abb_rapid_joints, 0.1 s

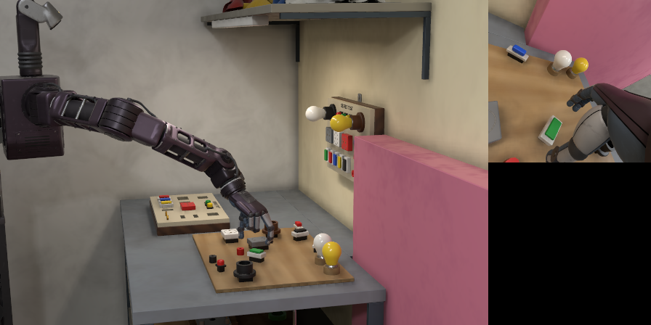R joints 92 70 -122 76 55 -50 87, 494 -537 72, 0 -1 -100, 54 -84 1, 68, tips 13 -1 104, 20 80 106, 6 80 105, -9 34 55, -18 33 50. Torso joints 713. Base. Camera -164 -2043 564, 38 91 -18, 92 -39 -2
MoveAbsJ [91.6,70.0,-121.6,75.9,54.7,-50.2,86.8], vmax, fine, tool0;
g_MoveTo 68.1;
Set_thumb [12.7,-1.0,104.2];
Set_index [19.7,79.8,105.6];
Set_middle [5.7,79.5,105.2];
Set_ring [-8.5,34.1,55.2];
Set_little [-18.3,32.8,50.0];
Set_torso [713.3];
Set_base [0.0,0.0,0.0];

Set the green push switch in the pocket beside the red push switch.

MoveAbsJ [88.9,68.6,-121.5,73.4,55.0,-47.5,87.8], vmax, fine, tool0;
g_MoveTo 57.7;
Set_thumb [12.7,5.0,104.2];
Set_index [19.7,75.8,105.6];
Set_middle [5.7,74.5,105.3];
Set_ring [-8.1,34.5,55.0];
Set_little [-18.1,32.9,50.0];
Set_base [0.0,-0.2,0.0];
